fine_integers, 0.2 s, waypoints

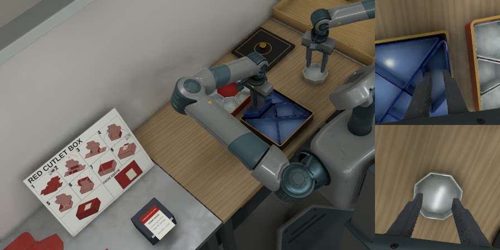R 520 -311 940, 0 0 -100, 94 33 0, 56. L 513 19 943, 0 0 -100, 99 16 0, 22. Base. Camera -387 722 2419, 55 -23 -80, -56 -81 -15
52035,-31067,94029,-18174,-25595,-41,5564,51282,1897,94341,-20326,-23895,-38,2158,0,0,0

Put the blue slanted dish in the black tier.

52045,-31050,93261,-18179,-25597,-37,5564,51172,1895,93656,-20335,-23892,-52,2549,-2,-1,2
